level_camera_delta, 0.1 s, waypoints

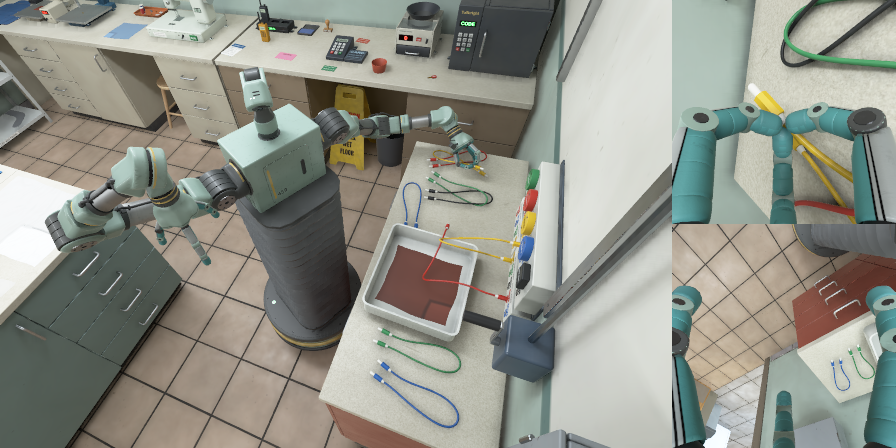R -409 691 509, 0 100 0, 100 0 6, 142, tips 0 -82 147, 71 41 147, -71 41 147. L 491 1066 1082, 46 52 -72, -87 43 -24, 4, tips 0 10 132, 9 -5 130, -7 -5 134. Base. Camera 1132, -6 79 61, 100 8 0

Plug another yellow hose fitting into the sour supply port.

R501500500501500500500 L500487499500500500496t500496498i500500500m507505495 B500500500
